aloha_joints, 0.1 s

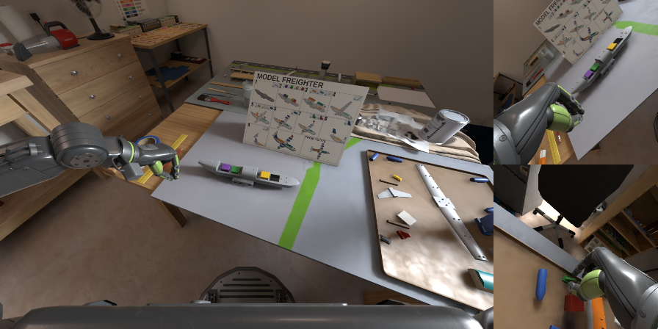R joints 73 84 -90 46 62 -70 85, 276 -827 49, -1 1 -100, -38 -93 0, 4, tips 15 33 124, 15 60 126, 6 44 75, -10 41 66, -21 39 60. L joints 95 77 -94 132 76 -56 28, 394 221 142, 0 -1 -100, -84 54 -1, 0, tips 15 -41 124, 24 -49 125, 6 -50 125, -10 -41 61, -21 -40 55. Torso joints 279. Base. Head 0 49. Camera 98 -2 536, 65 0 -76, 0 -100 0
[1.664, 1.340, -1.642, 2.309, 1.320, -0.970, 0.483, 0.00, 0.015, -0.041, 0.124, 0.024, -0.049, 0.125, 0.006, -0.050, 0.125, -0.010, -0.041, 0.061, -0.021, -0.040, 0.055, 1.266, 1.458, -1.570, 0.809, 1.090, -1.222, 1.485, 0.04, 0.015, 0.033, 0.124, 0.015, 0.060, 0.126, 0.006, 0.044, 0.075, -0.010, 0.041, 0.066, -0.021, 0.039, 0.060, 0.279, 0.000, 0.000, 0.000, -0.001, 0.860]

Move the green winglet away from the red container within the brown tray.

[1.664, 1.341, -1.642, 2.309, 1.320, -0.970, 0.483, 0.00, 0.015, -0.044, 0.123, 0.023, -0.047, 0.124, 0.006, -0.048, 0.124, -0.010, -0.042, 0.061, -0.021, -0.040, 0.055, 1.245, 1.450, -1.576, 0.801, 1.103, -1.203, 1.497, 0.04, 0.015, 0.033, 0.124, 0.015, 0.061, 0.125, 0.006, 0.044, 0.074, -0.010, 0.041, 0.066, -0.021, 0.039, 0.060, 0.279, 0.000, 0.000, 0.000, -0.001, 0.860]
